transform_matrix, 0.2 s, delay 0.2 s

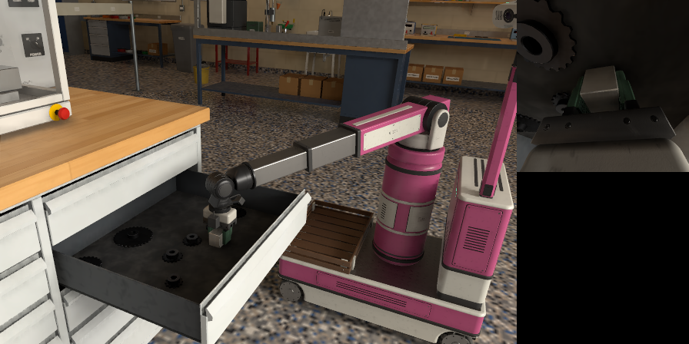R 441 760 18, 1 0 -100, -100 1 -1, 40. Camera -146 1750 728, 39 -84 -39, -90 -43 3
matrix: -0.011 -1.000 0.005 0.441 -1.000 0.011 0.002 0.760 -0.002 -0.005 -1.000 0.018; gripper: 0.040

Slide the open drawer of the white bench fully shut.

matrix: -0.011 -1.000 0.006 0.441 -1.000 0.011 0.000 0.760 0.000 -0.006 -1.000 0.028; gripper: 0.060
